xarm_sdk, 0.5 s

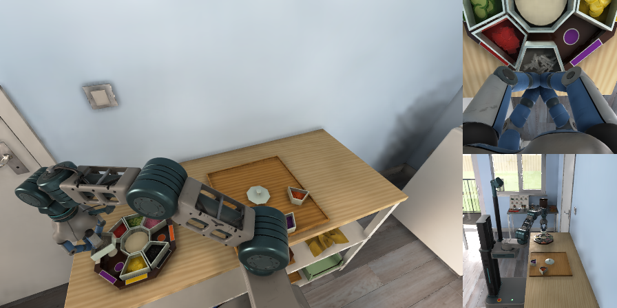R 460 432 94, 0 1 -100, -70 72 0, 2, tips 0 -10 156, 10 0 156, 0 11 156, -11 0 156. Base. Camera 20 135 723, 71 -26 -65, -34 -94 0
arm.set_servo_cartesian([460.4, 432.4, 94.0, 179.8, 0.3, -135.9])
arm.set_gripper_position(11)
arm.move_thumb(0.0, -10.3, 155.6)
arm.move_index(10.3, 0.0, 156.1)
arm.move_middle(0.0, 10.8, 156.4)
arm.move_ring(-10.9, 0.0, 156.0)
base.move(0.0, 0.0, 0.0)

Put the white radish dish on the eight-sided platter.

arm.set_servo_cartesian([459.2, 428.7, 65.4, 180.0, -0.1, -136.0])
arm.set_gripper_position(0)
arm.move_thumb(0.0, 14.8, 137.5)
arm.move_index(-29.3, 0.0, 121.1)
arm.move_middle(0.0, -29.2, 121.4)
arm.move_ring(28.1, 0.0, 122.0)
